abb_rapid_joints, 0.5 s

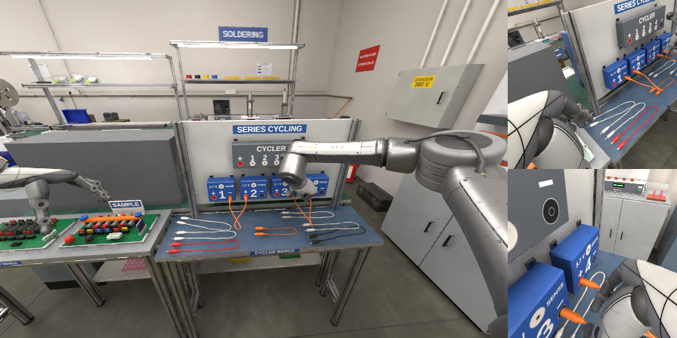R joints 95 55 -91 89 -114 85 -27, 723 -228 925, 47 19 -86, 11 -98 -16, 7, tips 17 34 121, 18 69 123, 7 47 72, -11 45 65. L joints 33 110 -19 118 126 -53 13, 513 401 1060, -12 -32 -94, -94 34 1, 104, tips 9 10 133, 25 -112 135, 6 -113 135, -11 -113 131. Torso joints 609. Base. Camera 146 -6 1340, 90 -7 -44, -8 -100 0
T_ROB_R: MoveAbsJ [95.0,54.5,-90.8,89.3,-113.9,84.9,-27.4], vmax, fine, tool0;
T_ROB_R: g_MoveTo 7.3;
T_ROB_R: Set_thumb [17.1,34.5,121.3];
T_ROB_R: Set_index [18.2,68.5,122.8];
T_ROB_R: Set_middle [6.7,47.4,71.8];
T_ROB_R: Set_ring [-10.6,44.9,64.6];
T_ROB_L: MoveAbsJ [32.7,109.6,-19.2,118.0,125.6,-53.0,12.6], vmax, fine, tool0;
T_ROB_L: g_MoveTo 103.7;
T_ROB_L: Set_thumb [8.8,10.0,133.1];
T_ROB_L: Set_index [24.9,-112.4,134.9];
T_ROB_L: Set_middle [6.5,-112.6,135.3];
T_ROB_L: Set_ring [-11.3,-113.3,131.3];
Set_torso [609.4];
Set_base [0.0,0.0,0.0];

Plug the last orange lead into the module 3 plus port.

T_ROB_R: MoveAbsJ [96.0,57.7,-91.6,99.3,-118.0,75.5,-37.0], vmax, fine, tool0;
T_ROB_R: g_MoveTo 9.8;
T_ROB_R: Set_thumb [17.3,32.6,121.9];
T_ROB_R: Set_index [18.3,68.9,123.3];
T_ROB_R: Set_middle [6.7,47.2,79.9];
T_ROB_R: Set_ring [-10.6,43.9,70.6];
T_ROB_L: MoveAbsJ [32.6,109.5,-19.2,118.1,125.4,-53.0,12.7], vmax, fine, tool0;
Set_torso [610.6];
Set_base [0.2,-0.1,0.0];
